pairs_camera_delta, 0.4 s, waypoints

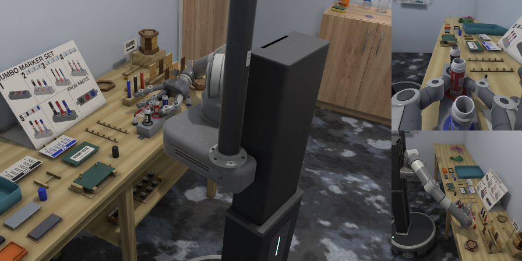R -152 -89 1664, -54 65 -54, -83 -34 44, 19, tips 0 -22 176, 30 110 168, 0 21 178, -30 110 168. Camera 1717, 4 -84 -55

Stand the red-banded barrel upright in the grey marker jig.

position x=+0 y=+5 z=+3 rotation rx=+0.1 ry=+0.0 rz=+0.0 grip=-15 thumb thumb_x=+0 thumb_y=+3 thumb_z=-1 index index_x=+0 index_y=+0 index_z=+0 middle middle_x=+0 middle_y=-6 middle_z=-2 ring ring_x=+0 ring_y=+0 ring_z=+0
